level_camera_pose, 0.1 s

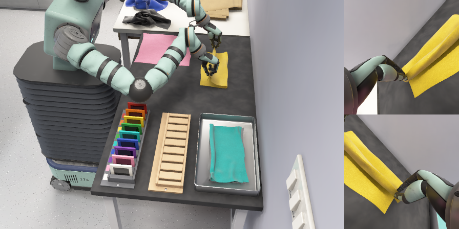R 156 920 1191, 2 100 -1, 99 -2 -13, 0, tips 13 32 103, 14 43 104, 6 38 52. L 186 920 1398, 1 100 -1, -99 1 14, 0, tips 13 -40 105, 13 -52 105, 5 -39 53. Base. Camera 973, 0 70 72, 100 0 0
R539730548502600499599498487000t500500500i500500500m500500500 L547730600501600499401501514000t500500500i500500500m500500500 B500500500

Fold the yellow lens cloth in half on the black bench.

R536732548500600499599500486000t501507498i501494498 L544732600500600500401500514000t501488496i501509497m500500499
